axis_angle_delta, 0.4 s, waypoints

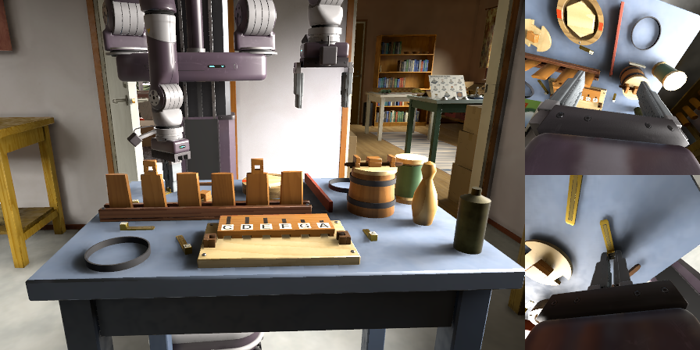R 328 -46 14, 0 1 -100, -70 -71 -1, 11. L 431 307 229, 0 0 -100, 0 100 0, 94. Base. Camera 1238 100 299, -96 9 -28, 9 100 -1

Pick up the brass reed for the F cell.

right position: -0.1 -0.1 1.1; rotation: -0.16 -0.98 0.15 0.4; gripper: 0.0
left position: 0.0 -1.6 -0.6; rotation: -0.03 0.03 -1.00 3.0; gripper: 5.4
